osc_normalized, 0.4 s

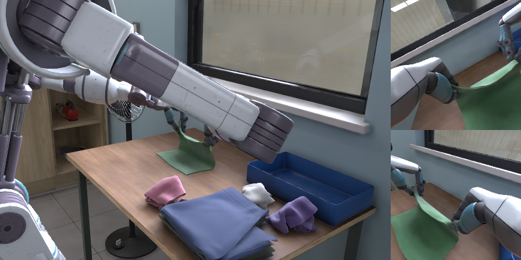R 674 108 116, 2 38 -93, 92 35 16, 0, tips 20 46 154, 28 60 154, 6 60 153. L 678 315 106, 28 -17 -94, -95 9 -30, 0, tips 20 -46 154, 28 -63 155, 7 -60 154. Base. Camera -205 -988 619, 56 77 -31, 81 -59 2

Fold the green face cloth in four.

[-0.164, 0.010, -0.084, -0.063, -0.150, 0.086, 1.00, 0.000, 0.000, 0.000, 0.000, 0.000, 0.000, 0.000, 0.000, 0.000, -0.138, 0.003, -0.071, 0.014, -0.169, 0.021, 1.00, 0.000, 0.000, 0.000, 0.000, 0.000, 0.000, 0.000, 0.000, 0.000, 0.000, 0.000, 0.000]
